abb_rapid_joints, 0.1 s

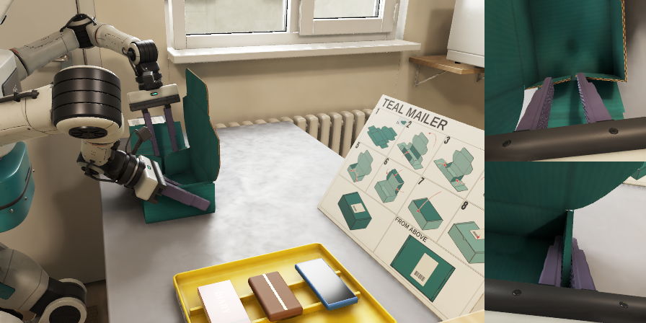R joints 111 34 -134 134 -158 76 -57, 508 -155 31, 83 0 -56, 0 -100 0, 10. L joints 112 35 -106 104 -74 69 -22, 466 82 79, 12 -22 -97, -99 -4 -11, 39. Torso joints 222. Base. Camera 317 -999 500, 30 87 -39, 95 -32 0
T_ROB_R: MoveAbsJ [110.6,33.8,-133.8,133.7,-158.0,75.7,-57.4], vmax, fine, tool0;
T_ROB_R: g_MoveTo 9.5;
T_ROB_L: MoveAbsJ [111.7,34.9,-105.9,104.2,-74.4,68.6,-22.4], vmax, fine, tool0;
T_ROB_L: g_MoveTo 39.0;
Set_torso [221.6];
Set_base [0.0,0.0,0.0];

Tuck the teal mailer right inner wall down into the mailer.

T_ROB_R: MoveAbsJ [107.7,32.6,-135.5,132.6,-162.9,77.4,-54.8], vmax, fine, tool0;
T_ROB_R: g_MoveTo 8.8;
T_ROB_L: MoveAbsJ [110.8,34.3,-106.4,103.0,-74.1,68.9,-23.2], vmax, fine, tool0;
T_ROB_L: g_MoveTo 39.5;
Set_torso [219.9];
